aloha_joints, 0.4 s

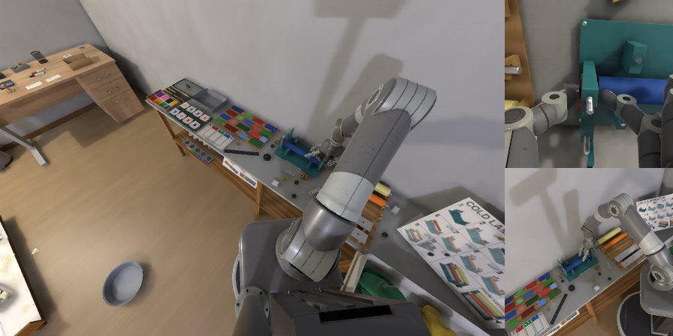R joints 40 49 9 96 -22 38 -81, 550 -322 74, 4 -2 -100, 69 73 2, 25, tips 0 -26 175, 30 102 174, 0 22 178, -30 95 176. Torso joints 846. Base. Camera 9 151 896, 54 -4 -84, -8 -100 0
[0.707, 0.861, 0.159, 1.681, -0.376, 0.665, -1.418, 0.16, 0.000, -0.026, 0.175, 0.030, 0.102, 0.174, 0.000, 0.022, 0.178, -0.030, 0.095, 0.176, 0.846, 0.000, 0.000, 0.000]

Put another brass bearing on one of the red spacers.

[0.709, 0.847, 0.162, 1.685, -0.377, 0.676, -1.423, 0.22, 0.000, -0.030, 0.176, 0.030, 0.119, 0.162, 0.000, 0.028, 0.178, -0.030, 0.121, 0.159, 0.846, 0.000, 0.000, 0.000]
